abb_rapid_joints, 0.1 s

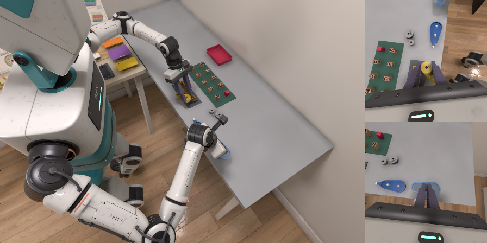R joints 55 30 -58 104 -135 84 37, 557 -90 82, 46 19 -87, 38 -92 0, 7. L joints 55 60 -60 118 -106 73 2, 457 193 77, 25 -32 -91, -78 -63 0, 36. Torso joints 349. Base. Camera 344 -427 866, 8 52 -85, 99 -14 0
T_ROB_R: MoveAbsJ [55.3,30.4,-58.5,104.1,-135.3,83.5,37.1], vmax, fine, tool0;
T_ROB_R: g_MoveTo 7.0;
T_ROB_L: MoveAbsJ [54.9,59.9,-60.1,118.1,-106.1,72.7,2.0], vmax, fine, tool0;
T_ROB_L: g_MoveTo 36.2;
Set_torso [349.4];
Set_base [0.0,0.0,0.0];

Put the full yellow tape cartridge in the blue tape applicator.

T_ROB_R: g_MoveTo 0.1;
T_ROB_L: MoveAbsJ [56.3,55.9,-60.9,113.9,-103.0,73.8,-8.1], vmax, fine, tool0;
T_ROB_L: g_MoveTo 0.0;
Set_base [-0.1,0.0,0.0];
